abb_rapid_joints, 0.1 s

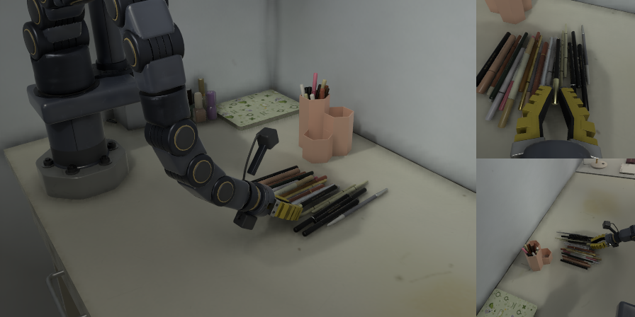R joints -9 24 4 26 78 18 7, 341 227 26, -12 81 -57, 99 14 0, 5. Camera 913 -201 501, -76 45 -47, 53 85 -4
MoveAbsJ [-8.9,23.8,4.4,25.8,78.0,17.7,7.0], vmax, fine, tool0;
g_MoveTo 5.2;

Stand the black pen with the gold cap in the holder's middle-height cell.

MoveAbsJ [-6.3,22.8,1.4,26.3,81.0,18.3,7.7], vmax, fine, tool0;
g_MoveTo 4.3;
